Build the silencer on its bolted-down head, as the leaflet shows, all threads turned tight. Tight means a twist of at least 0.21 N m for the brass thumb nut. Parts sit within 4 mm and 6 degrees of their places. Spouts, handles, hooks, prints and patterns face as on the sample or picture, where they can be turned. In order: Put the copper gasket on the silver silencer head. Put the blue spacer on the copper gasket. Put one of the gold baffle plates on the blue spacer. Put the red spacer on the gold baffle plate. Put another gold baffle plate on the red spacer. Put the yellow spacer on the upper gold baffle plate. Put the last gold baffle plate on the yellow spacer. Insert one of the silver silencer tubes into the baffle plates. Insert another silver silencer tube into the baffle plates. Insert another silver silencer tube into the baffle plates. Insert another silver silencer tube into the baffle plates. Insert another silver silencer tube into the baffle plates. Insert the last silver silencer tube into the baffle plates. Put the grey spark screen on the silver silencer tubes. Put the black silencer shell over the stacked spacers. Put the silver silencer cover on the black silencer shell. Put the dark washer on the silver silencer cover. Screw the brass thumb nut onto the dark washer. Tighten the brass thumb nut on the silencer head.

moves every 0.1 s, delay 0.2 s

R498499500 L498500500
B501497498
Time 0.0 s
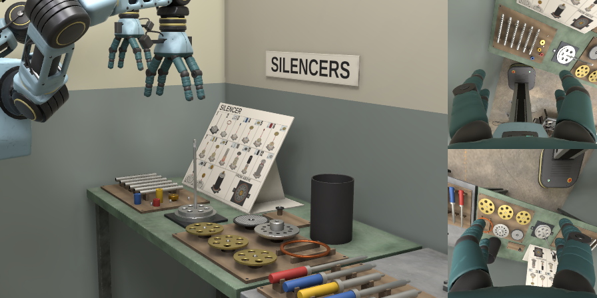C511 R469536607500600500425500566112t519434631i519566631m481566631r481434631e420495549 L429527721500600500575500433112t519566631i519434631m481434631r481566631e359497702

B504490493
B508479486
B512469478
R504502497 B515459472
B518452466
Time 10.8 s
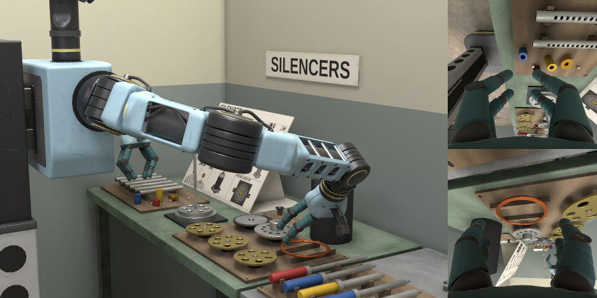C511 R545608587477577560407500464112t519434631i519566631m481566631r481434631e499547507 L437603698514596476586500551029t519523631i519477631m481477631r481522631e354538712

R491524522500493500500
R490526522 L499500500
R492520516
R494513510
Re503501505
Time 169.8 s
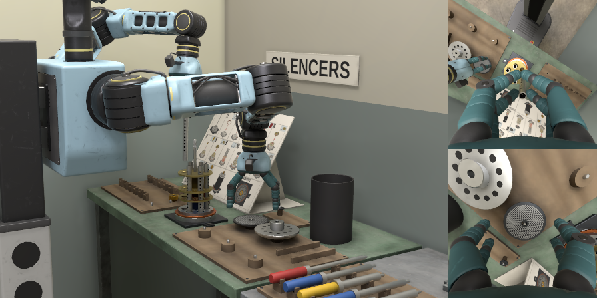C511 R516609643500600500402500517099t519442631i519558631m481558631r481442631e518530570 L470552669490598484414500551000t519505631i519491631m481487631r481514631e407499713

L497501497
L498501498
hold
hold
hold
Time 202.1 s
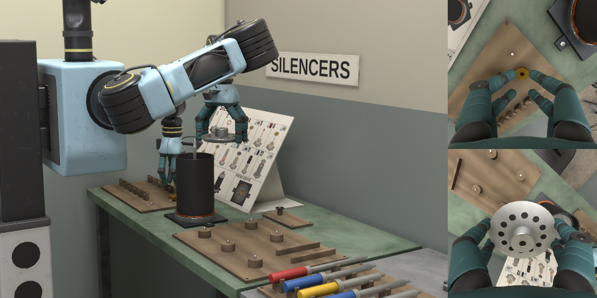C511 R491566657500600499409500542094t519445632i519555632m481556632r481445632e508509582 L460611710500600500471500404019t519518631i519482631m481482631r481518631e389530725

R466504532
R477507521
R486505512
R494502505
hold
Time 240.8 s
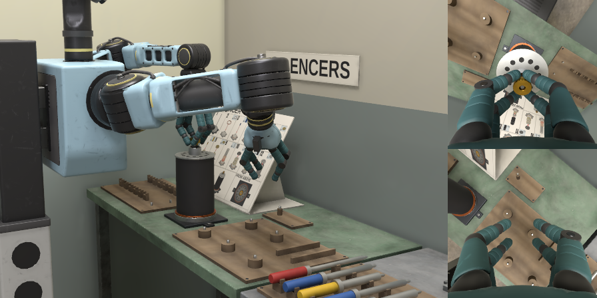C511 R523585627514591540594500466034t519475631i519525631m481525631r481475631e514525529 L478574670500600500431500572002t519508630i519490631m481491630r481510631e418521718

L499500499500572500500
L499500499500572500500t499499500i500502499m500501500r500498499
L499500500500572500500i500503499m500502500r500496499e502505500
L499500500500573500500
L499500500500573500500i500502499m500501500r500497499
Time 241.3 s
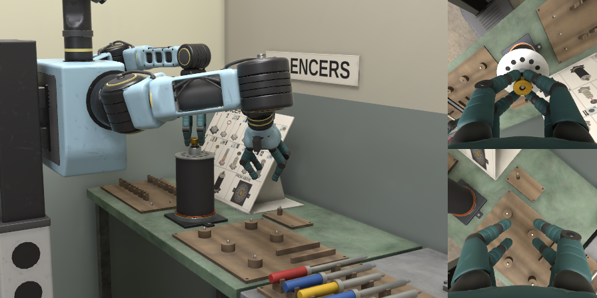C511 R523585627514591540594500466034t519475631i519525631m481525631r481475631e514525529 L478574670500600500536500593002t519508630i519490631m481490630r481510631e419525718

L499500500500573500500i500501499r500498499e502505500
L499500500500572500500i500501500m500500499r500499499
L499500499500572499500t500501500
L499500499500571499500i500501500m500499500r500499500e501504500
L498500500500561499500
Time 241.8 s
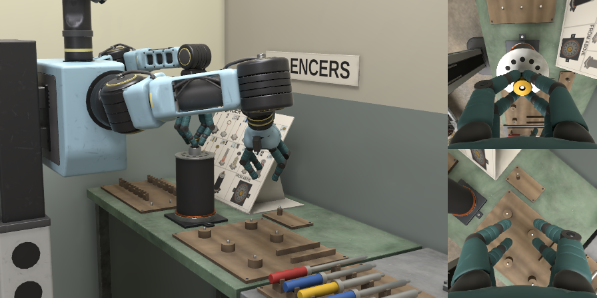C511 R523585627514591540594500466034t519475631i519525631m481525631r481475631e514525529 L478574670499600500596501527002t519508630i519489631m481490630r481510631e420527719

L499499500500548500500t499500500m500501500
L499500500500530500500t499499500i500503499m500502500r500497499
hold
Li500502499
Li500501499m500501500r500498499
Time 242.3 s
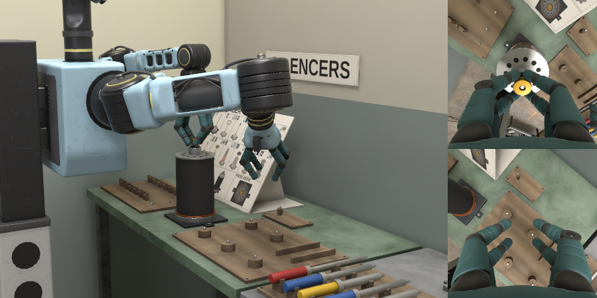C511 R523585627514591540594500466034t519475631i519525631m481525631r481475631e514525529 L478574670500600500590500456002t519508630i519489631m481490630r481510631e420528719

hold
Lt500501500m500500499r500499500
Li500499500m500499500
Lt500505500i500497500m500496500r500503500
L499499500500499500500t499509501i500493501m500493501r500507500
L499500500500498500500t499510501i500493501m500492501r500508500
L499499500500491500500t500508500m500494500r500507500
L499500499500481500500t500504500r500504500
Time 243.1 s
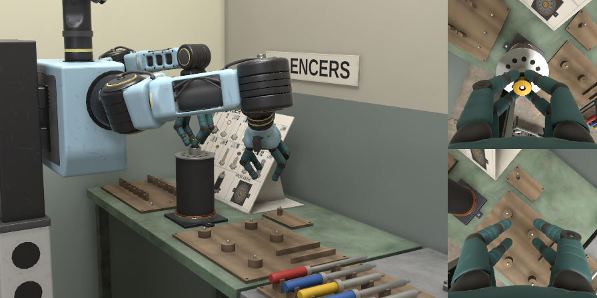C511 R523585627514591540594500466034t519475631i519525631m481525631r481475631e514525529 L478574670500600500589500455013t519514631i519485631m481485631r481514631e420528719

L499499499500466500500t500501500i500498500
L499499499500450500500e499495500
L499499500500437500500
L499500500501431500500
L498500500500428500500e501494498
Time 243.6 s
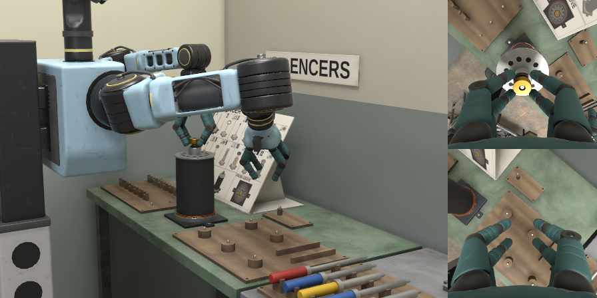C511 R523585627514591540594500466034t519475631i519525631m481525631r481475631e514525529 L478574670500600500600500495022t518519631i519481631m481481631r481519631e420527719

L499500499500428500500
L499499500500427500500
L499500500500428500500e499493499
L499500500500428500500
L499499500500428500500
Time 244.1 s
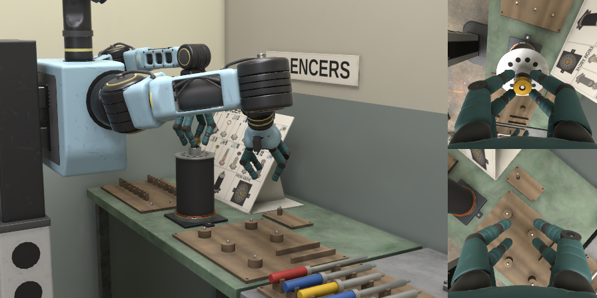C511 R523585627514591540594500466034t519475631i519525631m481525631r481475631e514525529 L478574670500600500557500582022t518519631i519481631m481481631r481519631e419525718

L499499500500427500500
L499499500500427500500e499493499
L499500499500427500500
L499500499500428500500
L499500499500428500500e499493499
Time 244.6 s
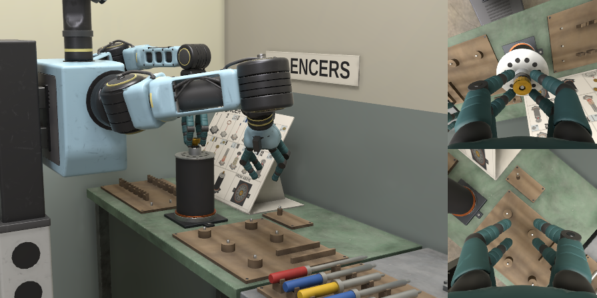C511 R523585627514591540594500466034t519475631i519525631m481525631r481475631e514525529 L478574670500600500458500591022t518519631i519481631m481481631r481519631e419522718

L499499500500428500500
L499499500500428500500
L498499500500428500500e498493499
L498500500500428500500
L498500500500427500500
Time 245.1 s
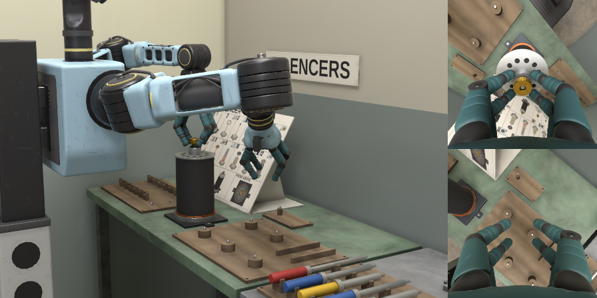C511 R523585627514591540594500466034t519475631i519525631m481525631r481475631e514525529 L478574670500600500401500512022t518519631i519481631m481481631r481519631e418519718

L499499500500427499500e498491498
L499499500500427499500
L499499500500428500500
L499500499500428500500e500489496
L499500499500428500500
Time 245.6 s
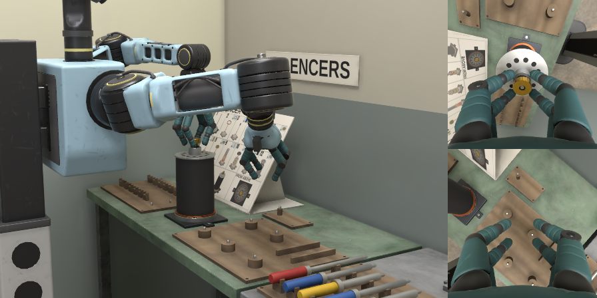C511 R523585627514591540594500466034t519475631i519525631m481525631r481475631e514525529 L478574670500600500439500421022t518519631i519481631m481481631r481519631e417516717

L499499500500428500500
L499499500500434500500
L499499500500445500500
L499500500501461500500
L499500500500478500500
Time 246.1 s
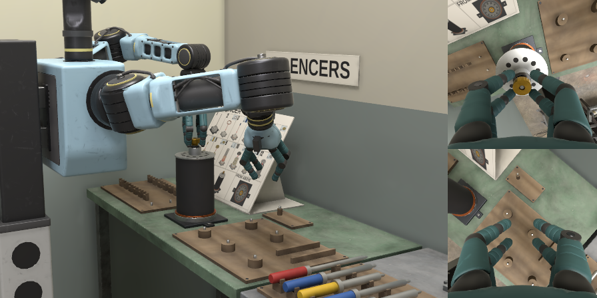C511 R523585627514591540594500466034t519475631i519525631m481525631r481475631e514525529 L478574670500600500533500406022t518519631i519481631m481481631r481519631e417512716

hold
hold
hold
hold
L499499499t500495500i500506500m500504501r500495500
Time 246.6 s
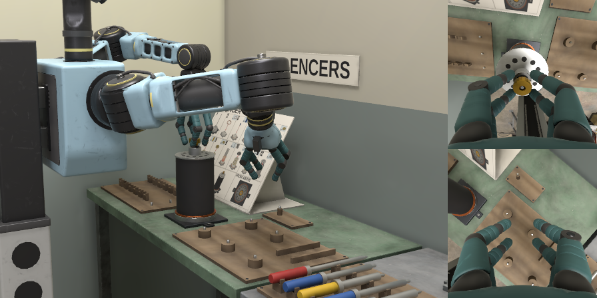C511 R523585627514591540594500466034t519475631i519525631m481525631r481475631e514525529 L478574670500600500557500418022t518519631i519481631m481481631r481519631e417512716

L499498499501501500500
L499498500501502500500t500495500i500506500m500504500r500495500
L499499500500504500500t500495500i500505500m500506500r500495500
L499500500500513500500t500498499i500504499m500504499r500497499e500499500
L499500500500526500500t500494497i500510496m500510496r500491496
L499500500500543500500t500498499i500504499m500503499r500497499
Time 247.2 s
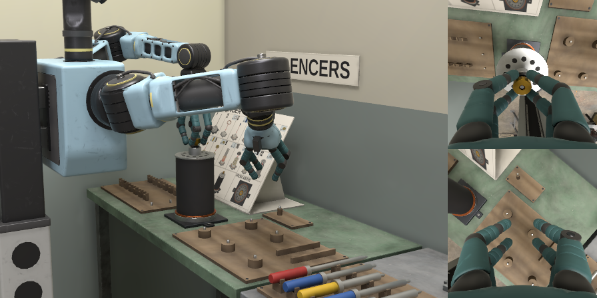C511 R523585627514591540594500466034t519475631i519525631m481525631r481475631e514525529 L478573670500600500550500413008t518512631i519488631m481487631r481512631e417512716

L499499499500558500500t500495499i500508497m500507498r500493498
L499499500500567500500t500493498i500511495m500510496r500489496e501508503
L499499499500571500500t500491496i500515493m500513494r500485493
L499499500500572500500t500492496i500515492m500514493r500485493
L499499499499572500500i500514493m500512494r500487494e501508502
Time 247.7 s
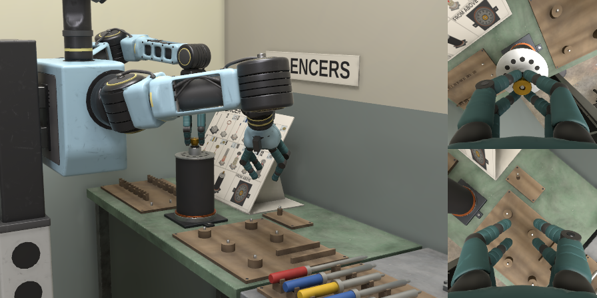C511 R523585627514591540594500466034t519475631i519525631m481525631r481475631e514525529 L478574670500600500469500405000t519508629i519492630m481492629r481508629e418514716

L499499500499572500500t499494498i500513494
L499499499499572500500t499494497r500488494
L499499499500573499500
L499499499500573499500e502507501
L499499499500573500500t499494498i500512494m500510495r500489495
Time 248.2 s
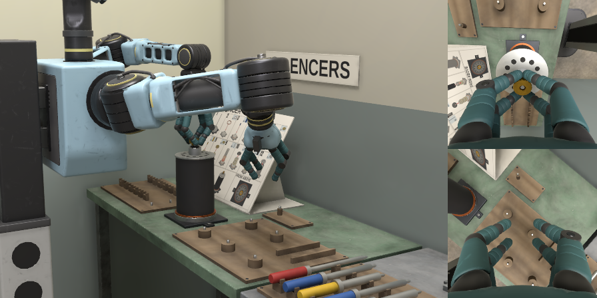C511 R523585627514591540594500466034t519475631i519525631m481525631r481475631e514525529 L478574670500600500405500468000t519508629i519493630m481492629r481508629e418518718

L499499499500572500500
L499499500500572500500m500511495e502506501
L499499500500572500500m500510495
L499499500500573500500t500495498i500510496m500509496r500491496
L499499500500573500500i500509496m500508496r500492496
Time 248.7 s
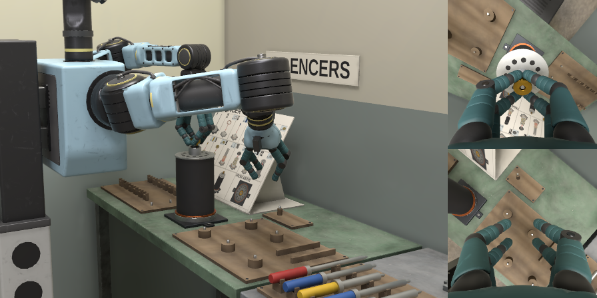C511 R523585627514591540594500466034t519475631i519525631m481525631r481475631e514525529 L478574670500600499424500565000t519508630i519493630m481492629r481508629e418521718

L499499500500573500500t499496498i500508496m500507497r500493497e503507500
L499499500500572500500t499497498i500508496m500506497r500494497
L499499500500572500500t499498499i500507497m500505498e503503499
L499499500500572499500t499497499
L499499500500573499500t499495498i500511495m500509496r500490496
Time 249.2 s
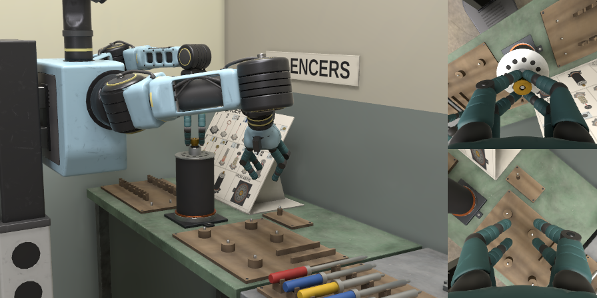C511 R523585627514591540594500466034t519475631i519525631m481525631r481475631e514525529 L478574670499600500526501597000t519508629i519492630m481492630r481508629e419524718

L499499500500573499500t499494497i500512494m500510495e500505501
L499500500500573500500
L499499499500572500500t500495498i500510495m500509496r500492496
L499499499500572500500e502504500
L499499500500570499500i500511495r500491496
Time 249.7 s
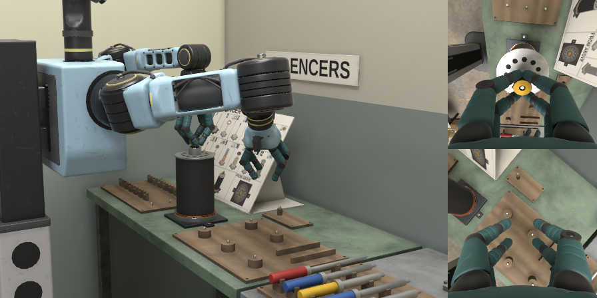C511 R523585627514591540594500466034t519475631i519525631m481525631r481475631e514525529 L478574670499600500593501537000t519508629i519492630m481492629r481508629e420526719

L499499500500561499500
L499499500500548499500
L499499500500530500500
L499499500500515500500t499496498i500510495m500508496r500492496
hold
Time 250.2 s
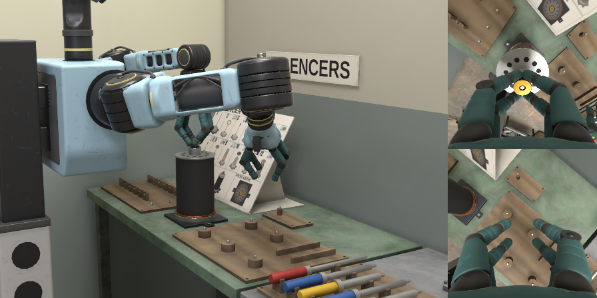C511 R523585627514591540594500466034t519475631i519525631m481525631r481475631e514525529 L478574670500600500591500459000t519507629i519492630m481492629r481508629e420528719

Li500509496m500507497
Lm500508496
Lt499495498i500511495m500509496r500491496
Lt500497499i500506498m500505498r500495498
Lt501500500i500499500m500499500r500501500
L499499499500499500500t500502500i500498500m500498500r500502500
L499499499500498500500t500504500i500496500m500496500r500504500
L499500500500492500500t499508500i500492500m500492500r500508500
L499500500500481500500t499510501i500490500m500491501r500510501
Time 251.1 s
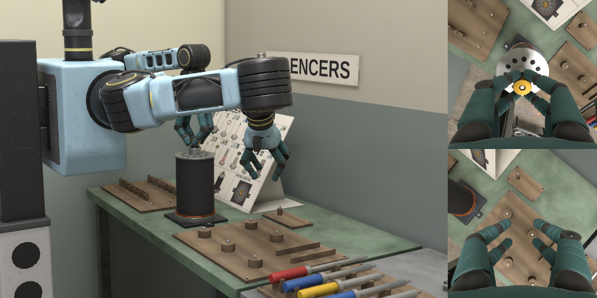C511 R523585627514591540594500466034t519475631i519525631m481525631r481475631e514525529 L478574670500600500589500455004t520510629i519490630m481490630r481510630e420528719

L499500500500466500500t499507501i500490500m500491501e500495499
L499500500500449500500i500495501m500496501r500504501
L499499500500437500500t500501501i500499501r500501501
L499499500500431500500
L499499499500428500500e500494499
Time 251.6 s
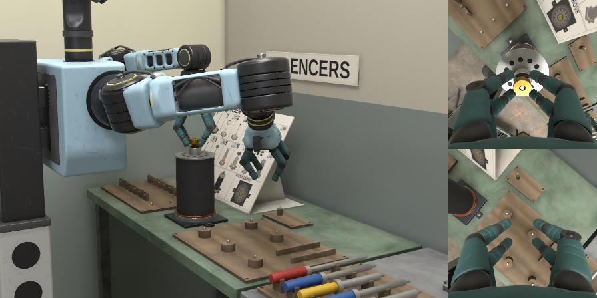C511 R523585627514591540594500466034t519475631i519525631m481525631r481475631e514525529 L478574670500600500599500514023t519519631i519480631m481481631r481519631e420527719

L499500499500428500500i500501500
L499500499500428500500
L499499500500428500500e499492499
L499499500500427500500
L499499500500427500500
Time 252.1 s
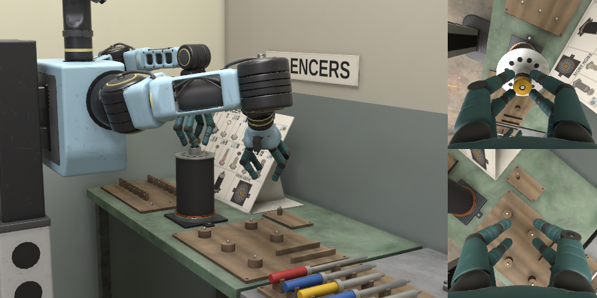C511 R523585627514591540594500466034t519475631i519525631m481525631r481475631e514525529 L478574670500600500548500588022t519519631i519481631m481481631r481519631e419525719

L499500500500427500500
L499500500500428500500e499494499
L499500500500428500500
L499499500500428500500
L498499499499428500500e498492499
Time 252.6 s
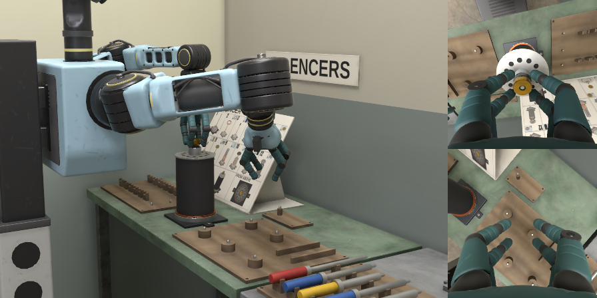C511 R523585627514591540594500466034t519475631i519525631m481525631r481475631e514525529 L478574670500600500450500586022t519519631i519481631m481481631r481519631e419522718

L499499500500428500500
L499499500500428500500
L499500500500427500500
L499500500500427500500e498493499
L498500500500427500500
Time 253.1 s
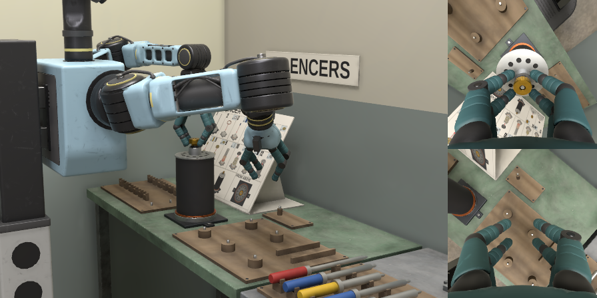C511 R523585627514591540594500466034t519475631i519525631m481525631r481475631e514525529 L478574670500600500400500501022t519519631i519481631m481481631r481519631e418519718

L498499499500428500500
L499499499500428499500e499490497
L499499499500428499500
L499499500500428500500
L499499500500428500500
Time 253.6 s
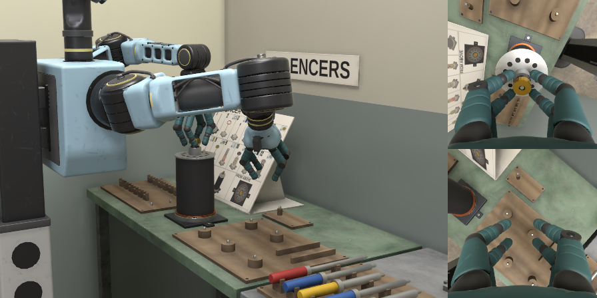C511 R523585627514591540594500466034t519475631i519525631m481525631r481475631e514525529 L478574670500600500447500415022t519519631i519481631m481481631r481519631e418516717

L499500500500427500500e500491497
L499500500500433500500
L499500500500444500500
L499499500500461500500
hold
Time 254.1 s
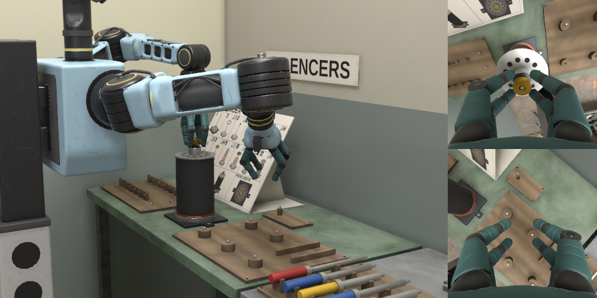C511 R523585627514591540594500466034t519475631i519525631m481525631r481475631e514525529 L478574670500600500541500409022t519519631i519481631m481481631r481519631e417513716

hold
hold
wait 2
L498500499t500495500i500505500m500505500r500495500
hold
L498500499500501500500t500495500i500505500m500505500r500495500
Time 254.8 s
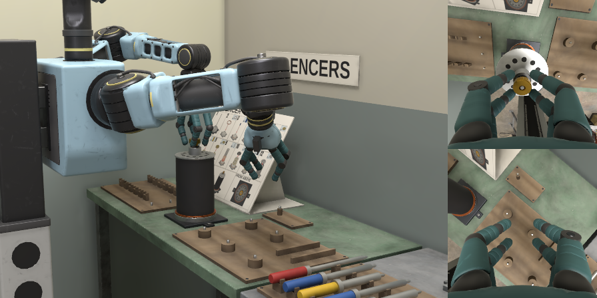C511 R523585627514591540594500466034t519475631i519525631m481525631r481475631e514525529 L478574670500600500557500418022t519519631i519481631m481481631r481519631e417512716

L499500500500504500500t500495500i500505500m500505500r500495500
L499499500500513500500t500499500i500502500m500501500r500498500
L499499500500526500500t500495498i500507497m500507497r500493497e501501500
L499499500500543500500t500491497i500513495m500513495r500487495
L499500500500557500500t500492497m500512496
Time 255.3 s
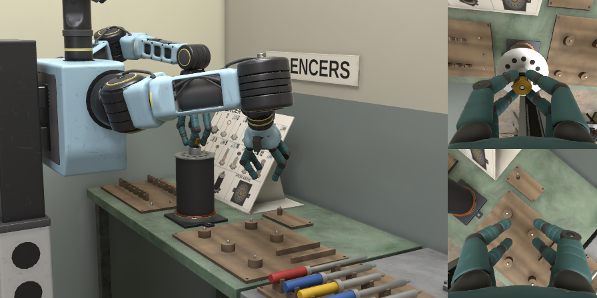C511 R523585627514591540594500466034t519475631i519525631m481525631r481475631e514525529 L478574670500600500546500411008t519512631i519488631m481488631r481512631e417513716

L499500500500567500500t500493497i500512495m500511496r500489495
L499500499500571500500t499494497i500512494m500510495r500488494e501507502
L499500499500572499500i500513494m500510495
L499499499500572499500t499493497i500514494m500511495r500487494
L499499499500572500500r500487494
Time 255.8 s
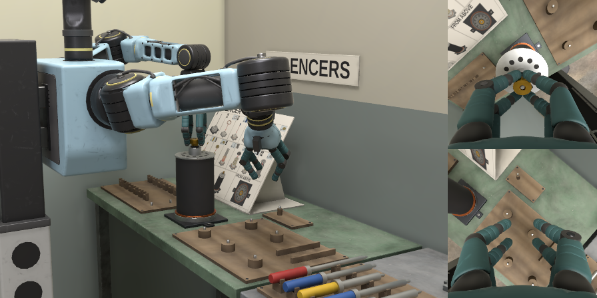C511 R523585627514591540594500466034t519475631i519525631m481525631r481475631e514525529 L478574670500600500469500405000t519507629i519491630m481493629r481508629e418515717

L499499499500573500500m500512495e502508502
L499499499500573500500
L499499499500573500500i500513494m500510495r500488495
L499500499500572500500t500494498i500512495r500489495e502507501
L499500499500572500500t500495498i500511495m500508496
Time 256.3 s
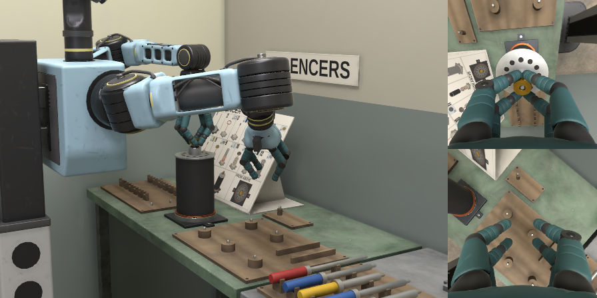C511 R523585627514591540594500466034t519475631i519525631m481525631r481475631e514525529 L478574670500600500402500478000t519507629i519491630m481493629r481508629e418519718

L498500499500572500500t499496498i500510496m500507497r500490496
L498500499500573500500t499497499i500508497m500506498r500492497
L498500499500573500500t499498499i500507497m500505498r500493497e503506500
L498500499500573500500m500504498r500493497
L499500499500572500500i500506497m500504498r500494497
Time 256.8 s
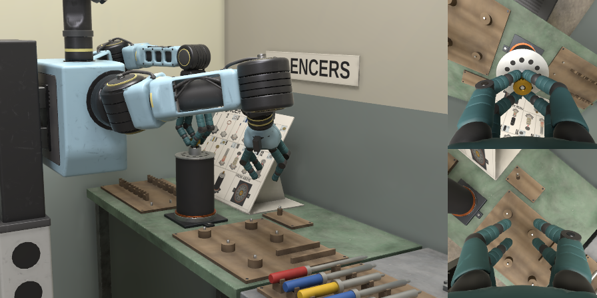C511 R523585627514591540594500466034t519475631i519525631m481525631r481475631e514525529 L478574670500600499439501579000t519508630i519491630m481493630r481509630e418522718

L499500499500572500500t500498499i500505498m500503498r500495498e503506500
L499500500500573500500i500506498m500504498r500494498
L498500500500573500500t499496499i500508497m500506498r500492497
L499500500501573500500t499495498i500509496m500507497r500490496e502505500
L499500500500572500500
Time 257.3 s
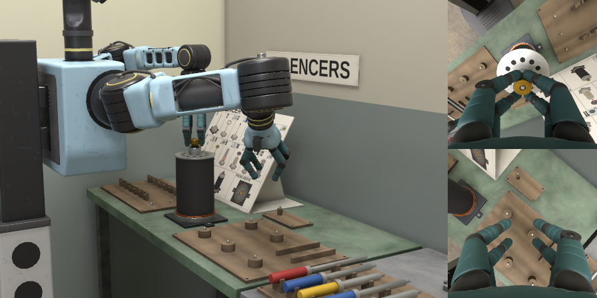C511 R523585627514591540594500466034t519475631i519525631m481525631r481475631e514525529 L478574670500600499536501593001t519508630i519491630m481492629r481509630e419525719

L499500500500572500500t499496499i500508497m500506498r500492497
L499500500500572500500t499498499i500506497m500504498r500494497e502505500
L499500500500573499500r500495498
L499500499500571499500t500499499i500504498m500502499r500496498
L499500499500561499500t500499500i500503499r500497499
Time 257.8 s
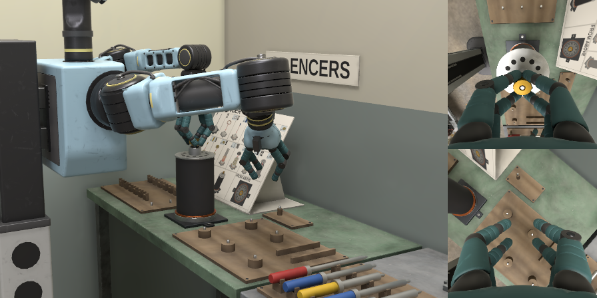C511 R523585627514591540594500466034t519475631i519525631m481525631r481475631e514525529 L478574670499600500598501517001t519508630i519491630m481492630r481509630e420527719

L499500499500548500500t500498499i500506498m500504498r500494498e501502500
L499500500500530500500t499496498i500509496m500507497r500491496
hold
Lt499497499r500492497
Lt499496498i500509496m500507497r500491496
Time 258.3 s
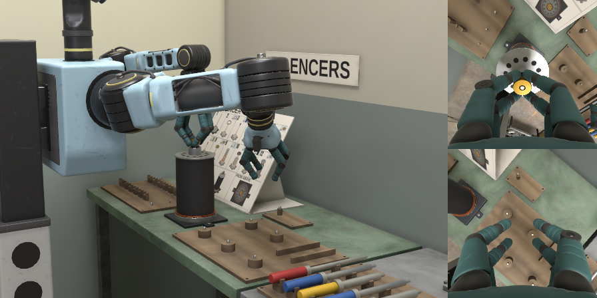C511 R523585627514591540594500466034t519475631i519525631m481525631r481475631e514525529 L478574670500600500590500456001t519508629i519491630m481492629r481508630e420528719

Lt500495498i500510495m500508496
Li500510496r500490496
Lt500497499i500508497m500506498r500492497
Lt499503500i500501499m500499500r500500499
L499499500500499500500t499509502i500493501m500491502r500508501
L499500500500498500500t499511502i500490501m500489502r500510501
L499500499500491500500t499511501i500490501m500488501r500511501
L499500499500481500500t500506501m500492501r500507501
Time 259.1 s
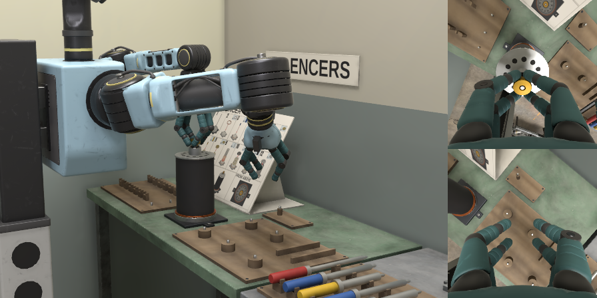C511 R523585627514591540594500466034t519475631i519525631m481525631r481475631e514525529 L478574670500600500589500455012t519514631i519486631m481487630r481514630e420528719

L499499499500466500500t500502500i500498500m500497500r500503500
L499499500500450500500t500499500e499496500
L499499500500437500500m500501500r500499500
L499500500500431500500
L499500500500428500500e500495499
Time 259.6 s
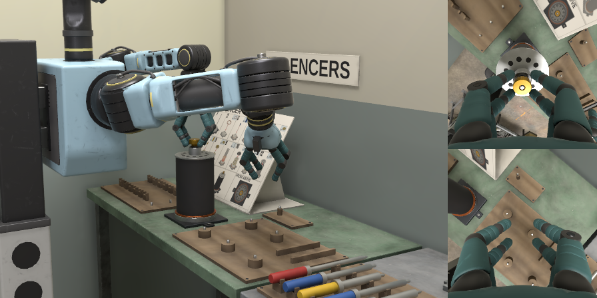C511 R523585627514591540594500466034t519475631i519525631m481525631r481475631e514525529 L478574670500600500600500495023t518520631i519481631m481480631r481520631e420527719

L499500500500428500500
L499499500500428500500
L498499500500428500500e499493499
L498499499500427500500
L499500499500427500500
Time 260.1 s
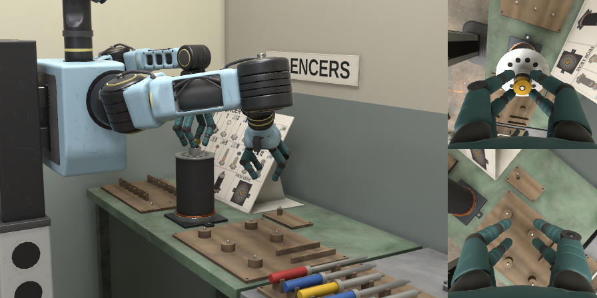C511 R523585627514591540594500466034t519475631i519525631m481525631r481475631e514525529 L478574670500600500557500582022t518519631i519481631m481481631r481519631e419525719

L499500500500427500500e499493499
L499500500500428500500
L499499500500428500500
L499499500500428500500e499493499
L499499500499428500500
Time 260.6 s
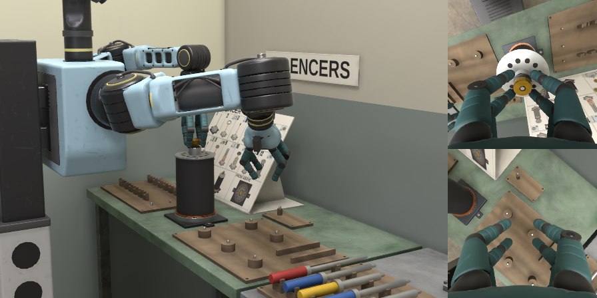C511 R523585627514591540594500466034t519475631i519525631m481525631r481475631e514525529 L478574670500600500459500591022t518519631i519481631m481481631r481519631e419522718

L499500500499428500500
L499500500500427500500e499494499
L499500500500427500500
L499499499500427500500e499491498
L499499499500428500500
